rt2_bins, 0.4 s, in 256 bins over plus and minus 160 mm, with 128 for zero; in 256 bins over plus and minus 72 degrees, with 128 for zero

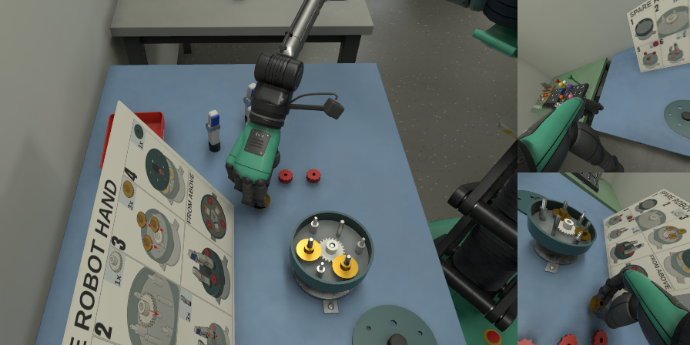R 525 -335 33, 0 0 -100, 90 43 0, 7, tips 16 35 124, 24 58 125, 6 58 126, -10 40 62, -21 39 56. L 543 178 241, 0 0 -100, -100 0 0, 96, tips 15 12 123, 21 -106 124, 4 -106 125, -12 -107 122, -28 -104 102. Base. Camera 849 8 686, -42 -46 -78, -75 66 2

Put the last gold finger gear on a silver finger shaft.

0 125 145 190 128 128 142 255 127 128 128 128 128 128 128 128 128 128 128 127 127 129 127 128 128 128 128 128 128 0 128 128 128 128 128 128 128 128 128 128 128 128 128 128 128 128 128 128
